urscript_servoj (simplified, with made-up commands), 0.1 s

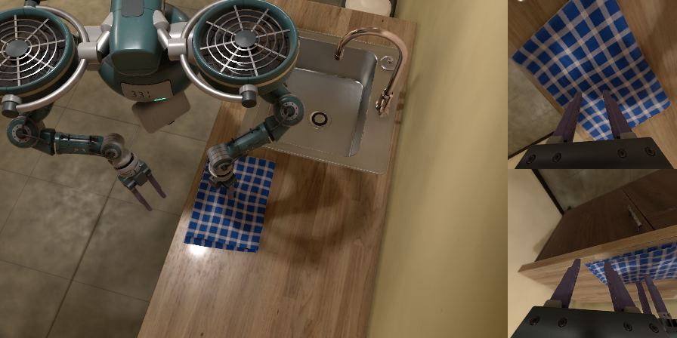R joints 55 39 -98 121 27 -60 51, 292 -35 91, 35 35 -87, -71 71 0, 45. L joints 56 48 -95 113 57 -73 25, 255 172 55, 0 0 -100, 72 70 0, 40. Torso joints 752. Camera 873 231 1458, -44 2 -90, 5 100 0
right: servoj([0.9529, 0.6809, -1.7035, 2.1157, 0.4770, -1.0389, 0.8876])
right: rq_move(112)
left: servoj([0.9855, 0.8418, -1.6496, 1.9740, 0.9916, -1.2767, 0.4354])
left: rq_move(128)
set_torso([0.752])

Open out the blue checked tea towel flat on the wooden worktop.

left: servoj([0.9786, 0.7753, -1.6061, 1.9082, 1.0106, -1.3072, 0.5727])
